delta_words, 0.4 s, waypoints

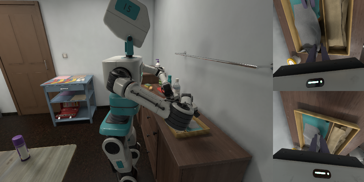R 345 534 779, 25 89 38, -92 34 -19, 13. L 314 555 929, 35 94 0, -92 35 -19, 19. Base. Camera 588, -1 35 94, 100 2 0

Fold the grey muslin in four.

R left 10 up 18 near 2 tipaway 0 L left 9 up 18 near 2 tipaway 0 B500500500
